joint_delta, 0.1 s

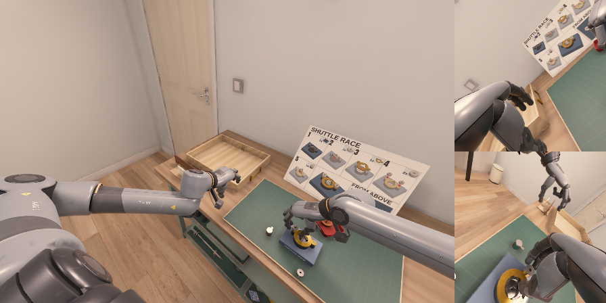R joints 71 48 -84 100 95 -39 -23, 543 4 873, -1 -1 -100, 14 99 -1, 30, tips 17 23 124, 26 70 124, 6 70 124, -13 40 67. L joints 10 84 -42 125 2 -36 74, 549 280 925, 34 4 -94, -92 21 -33, 69, tips 16 -4 124, 27 -89 125, 6 -89 125, -13 -40 67. Torso joints 668. Camera 126 45 1440, 71 41 -57, 50 -87 0

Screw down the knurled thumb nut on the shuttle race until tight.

R486445567398643364219501t500499500i500500500m500499500r500500500 L499500500499500501500501t500500500i500500500m500500500r500500500
